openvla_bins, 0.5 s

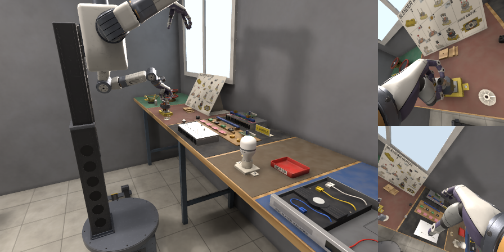R -59 -552 1239, 3 95 32, 91 -15 38, 96, tips 15 -12 123, 21 106 124, 4 106 125, -13 107 122, -28 104 102. L -165 -183 1602, 2 94 33, -68 25 -69, 4, tips 9 -33 107, 28 -59 109, 6 -44 70, -10 -41 62, -21 -41 55. Camera 1237, -3 -95 -31

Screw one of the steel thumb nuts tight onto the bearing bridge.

128 128 128 128 128 128 255 128 128 128 128 128 128 128 128 128 128 128 128 128 128 128 128 128 128 128 128 128 29 131 136 129 126 119 129 128 128 128 128 128 128 128 128 128
